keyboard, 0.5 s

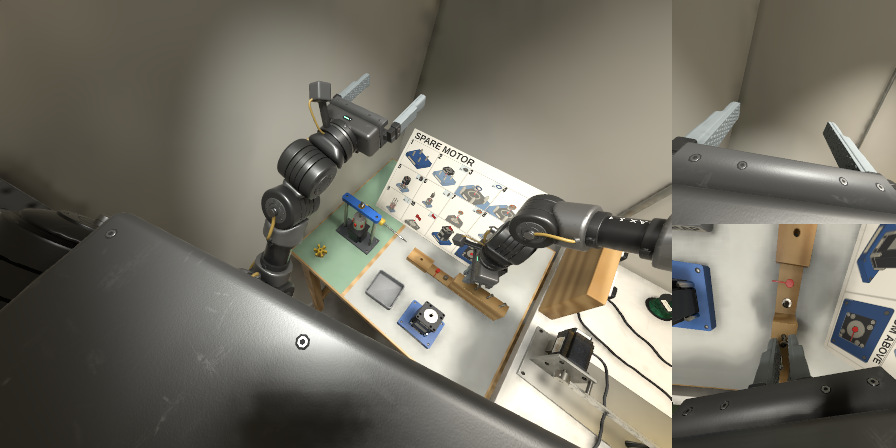R 376 678 251, 0 100 1, 36 -1 93, 12. L 96 250 434, 68 -20 70, 71 -7 -70, 110. Base. Camera 772, 0 85 53, 100 0 0

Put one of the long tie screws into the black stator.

R> r13 w1 x12
